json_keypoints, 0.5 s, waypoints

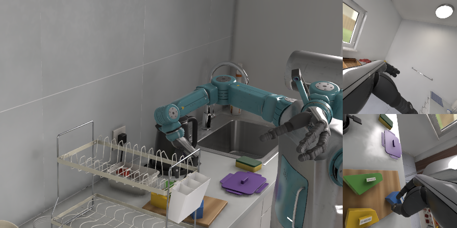R 392 -321 130, 23 26 -94, -97 5 -23, 6, tips 16 31 124, 16 62 126, 6 43 74. L 387 478 563, 89 30 -34, 27 -95 -13, 96, tips 15 12 123, 21 -106 124, 4 -106 125. Base. Camera 816 1446 956, -20 -93 -32, -98 19 5
{"right": {"points": [364.6, -352.1, 242.2, 405.3, -321.5, 132.8, 379.5, -320.2, 126.7], "thumb": [15.6, 31.3, 124.3], "index": [15.9, 62.3, 125.7], "middle": [6.1, 43.2, 74.0]}, "left": {"points": [280.2, 442.2, 604.2, 402.9, 422.7, 556.0, 371.4, 533.4, 570.7], "thumb": [15.1, 12.0, 123.1], "index": [21.2, -105.7, 124.2], "middle": [4.1, -106.2, 125.3]}, "base": [0.0, 0.0, 0.000]}

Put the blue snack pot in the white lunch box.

{"right": {"points": [335.9, -325.0, 222.3, 366.2, -268.5, 119.9, 340.5, -262.3, 119.2], "thumb": [15.7, 31.4, 124.3], "index": [15.8, 62.2, 125.7], "middle": [6.1, 43.3, 74.1]}, "left": {"points": [280.3, 442.2, 604.6, 403.1, 422.8, 556.5, 371.6, 533.4, 571.2]}, "base": [0.0, -0.2, 0.000]}
